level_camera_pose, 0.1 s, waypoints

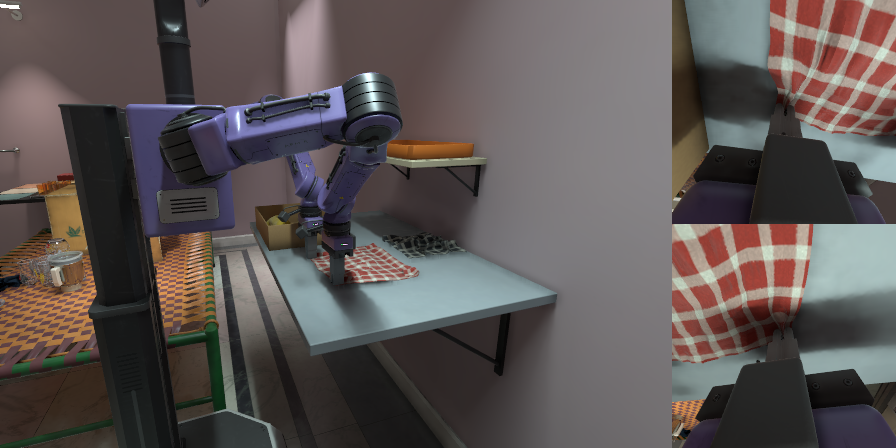R 0 377 858, 0 100 0, 38 0 -93, 3. L -79 377 1046, 0 100 0, 39 0 -92, 3. Base. Camera 1191, 0 26 97, 100 1 0
R500594464500600500538500407003 L480594512500600500539500408003 B500500500

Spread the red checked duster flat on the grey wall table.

R500595465500600500538500407001 L481595511500600500539500408002
